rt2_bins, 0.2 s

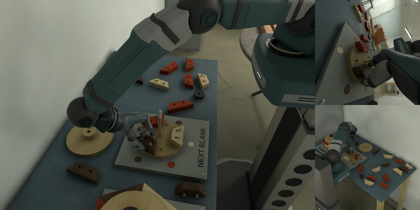R 468 247 58, -43 14 -89, -54 -84 12, 17, tips 15 25 124, 15 69 125, 7 45 63. Base. Camera 365 713 631, 11 -74 -66, -99 -14 -1

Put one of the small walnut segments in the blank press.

0 128 128 121 128 128 128 250 128 128 128 128 128 128 128 128 128 128 128 128
